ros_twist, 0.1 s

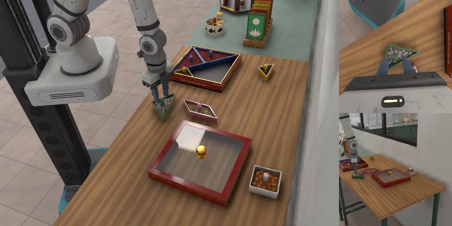R 358 -128 62, 1 0 -100, 71 70 1, 36. Camera 442 -987 741, -5 75 -66, 100 -1 -9

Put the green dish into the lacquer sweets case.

twist: {linear: {x: -0.004, y: 0.000, z: -0.040}, angular: {x: 0.00, y: 0.00, z: 0.00}}
gripper: {position: 0.026}
